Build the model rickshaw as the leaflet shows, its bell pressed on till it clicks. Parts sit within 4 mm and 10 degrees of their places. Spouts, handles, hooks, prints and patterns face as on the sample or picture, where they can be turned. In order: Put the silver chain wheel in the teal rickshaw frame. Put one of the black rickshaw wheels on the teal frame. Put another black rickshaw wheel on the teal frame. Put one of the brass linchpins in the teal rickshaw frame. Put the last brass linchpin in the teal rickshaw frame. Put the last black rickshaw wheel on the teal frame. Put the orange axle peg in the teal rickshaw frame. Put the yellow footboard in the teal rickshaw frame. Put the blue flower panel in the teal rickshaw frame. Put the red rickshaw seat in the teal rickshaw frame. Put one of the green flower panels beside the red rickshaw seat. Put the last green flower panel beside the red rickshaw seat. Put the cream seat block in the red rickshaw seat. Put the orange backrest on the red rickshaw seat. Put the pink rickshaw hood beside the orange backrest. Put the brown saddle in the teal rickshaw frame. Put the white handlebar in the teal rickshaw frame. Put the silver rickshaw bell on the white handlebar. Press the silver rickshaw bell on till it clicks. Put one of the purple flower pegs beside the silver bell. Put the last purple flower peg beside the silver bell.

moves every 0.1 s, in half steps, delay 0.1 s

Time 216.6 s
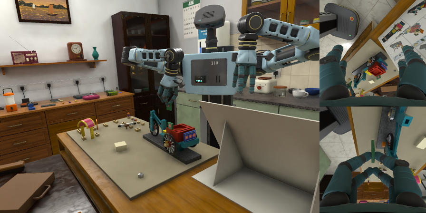C513 R508548489481596521423498437000t519492631i519509631m481506630r481495630e464493531 L578527440492600501482500402111t519566631i519434631m481434631r481566631e654494454

R552502371496508499500
R548504380496508499500
R542508394496506501500
R534516412496506501500
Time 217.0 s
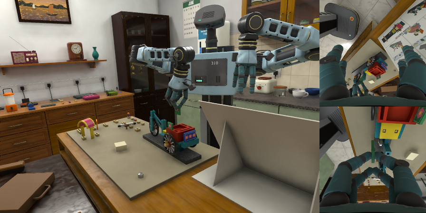C513 R517548468482596521420498441000t519492631i519509631m481506630r481495630e478493515 L578527440492600501482500402111t519566631i519434631m481434631r481566631e654494454

R523528440
R513532465
R505524485
hold
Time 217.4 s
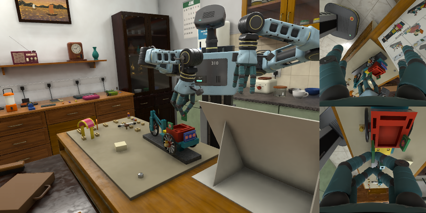C513 R522552456482596521418498443000t519492631i519509631m481506630r481495630e488496508 L578527440491600501482500402111t519566631i519434631m481434631r481566631e654494454

hold
hold
Ri501483491
Ri501483491
Ri501483491
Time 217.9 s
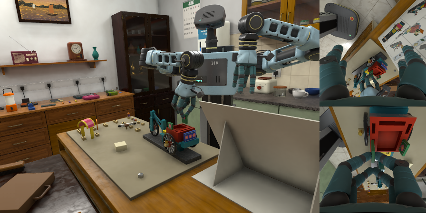C513 R522553455482596520418497443000t519492631i519509631m481506630r481495630e489497507 L578527440491600501482500402111t519566631i519434631m481434631r481566631e654494454

R499500504i501483491
R497500507i501483491
Ri501483491
Ri501483491
Ri501483491
Ri501483491
